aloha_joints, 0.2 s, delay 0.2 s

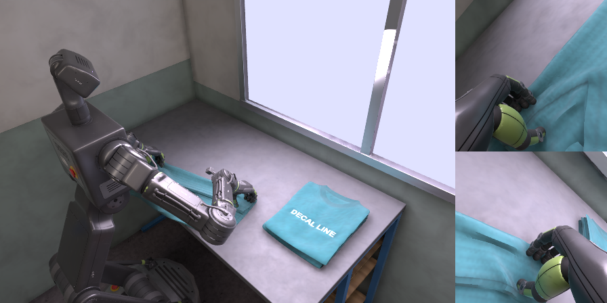R joints 34 58 -65 110 23 -57 64, 448 -258 19, -2 0 -100, 100 -1 -2, 40, tips 15 19 124, 21 74 125, 4 74 125, -13 75 122, -28 77 109. L joints 23 61 -70 131 6 -69 77, 324 211 20, -3 1 -100, -100 3 3, 40, tips 16 -20 124, 21 -74 126, 4 -75 125, -12 -75 122, -28 -76 109. Torso joints 461. Base. Camera -240 -1030 1061, 51 62 -60, 73 -68 -7
[0.398, 1.072, -1.223, 2.290, 0.102, -1.202, 1.342, 0.42, 0.016, -0.020, 0.124, 0.021, -0.074, 0.126, 0.004, -0.075, 0.125, -0.012, -0.075, 0.122, -0.028, -0.076, 0.109, 0.594, 1.007, -1.131, 1.921, 0.401, -0.994, 1.113, 0.42, 0.015, 0.019, 0.124, 0.021, 0.074, 0.125, 0.004, 0.074, 0.125, -0.013, 0.075, 0.122, -0.028, 0.077, 0.109, 0.461, 0.000, 0.000, 0.000]

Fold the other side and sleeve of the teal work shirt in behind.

[0.461, 1.068, -1.204, 2.204, 0.207, -1.113, 1.243, 0.43, 0.015, -0.020, 0.124, 0.021, -0.078, 0.126, 0.004, -0.076, 0.125, -0.012, -0.075, 0.122, -0.027, -0.077, 0.109, 0.601, 0.981, -1.123, 1.896, 0.394, -1.022, 1.134, 0.43, 0.015, 0.019, 0.124, 0.021, 0.075, 0.126, 0.004, 0.075, 0.125, -0.013, 0.075, 0.122, -0.028, 0.077, 0.109, 0.461, 0.000, 0.000, 0.000]
